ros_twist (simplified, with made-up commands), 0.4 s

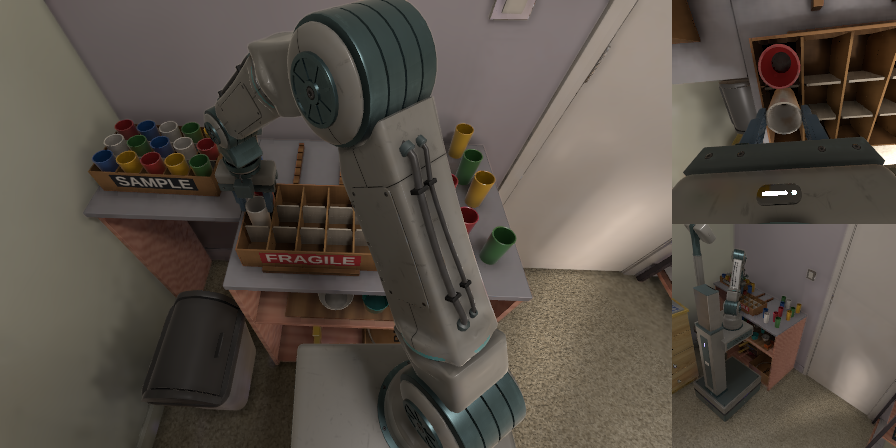R 462 328 105, 1 0 -100, -4 -100 0, 48. Base. Head 0 54. Camera -3 151 685, 58 0 -81, 0 -100 0

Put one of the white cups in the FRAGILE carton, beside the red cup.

twist: {linear: {x: -0.001, y: 0.001, z: -0.032}, angular: {x: 0.00, y: 0.00, z: 0.00}}
gripper: {position: 0.043}
cmd_vel: {linear: {x: 0.000, y: 0.000}, angular: {z: 0.000}}
head: {pan: 0.00, tilt: 0.00}
